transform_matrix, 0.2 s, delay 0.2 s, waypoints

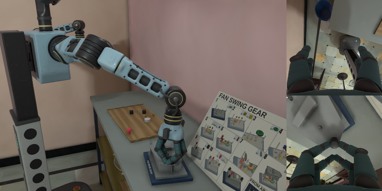R 226 -724 94, -13 -5 -99, 39 -92 0, 15, tips 18 -15 130, 19 16 131, -19 5 126, -19 -4 126. L 342 333 298, 0 0 -100, 0 -100 0, 112, tips 19 66 131, 19 -66 131, -19 -66 131, -19 66 131. Base. Camera -239 -1246 555, 54 78 -31, 82 -57 -1
right matrix: 0.913 0.386 -0.131 0.226 0.382 -0.923 -0.053 -0.724 -0.141 -0.002 -0.990 0.094; gripper: 0.015; thumb: 0.018 -0.015 0.130; index: 0.019 0.016 0.131; middle: -0.019 0.005 0.126; ring: -0.019 -0.004 0.126
left matrix: 1.000 0.000 -0.002 0.342 0.000 -1.000 0.000 0.333 -0.002 0.000 -1.000 0.298; gripper: 0.112; thumb: 0.019 0.066 0.131; index: 0.019 -0.066 0.131; middle: -0.019 -0.066 0.131; ring: -0.019 0.066 0.131
base: 0.000 0.000 0.000

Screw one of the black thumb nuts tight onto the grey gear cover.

right matrix: 0.971 0.194 -0.140 0.226 0.192 -0.981 -0.025 -0.721 -0.142 -0.003 -0.990 0.094; gripper: 0.001; thumb: 0.018 0.014 0.114; index: 0.019 -0.026 0.101; middle: -0.019 -0.024 0.104; ring: -0.019 0.025 0.103
left matrix: 1.000 0.000 -0.001 0.342 0.000 -1.000 -0.001 0.333 -0.001 0.001 -1.000 0.298
